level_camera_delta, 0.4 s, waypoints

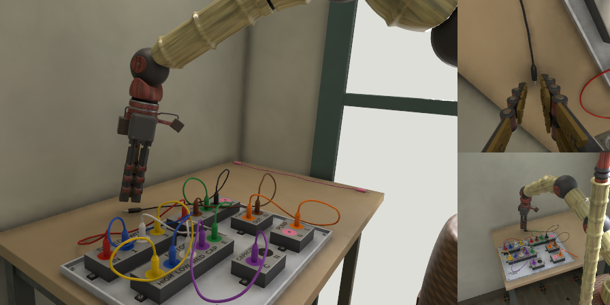R -208 263 715, -14 99 -6, 36 -1 -93, 22. Camera 316, 1 22 98, 100 -6 0

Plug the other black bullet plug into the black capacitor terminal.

R522537506507495483500
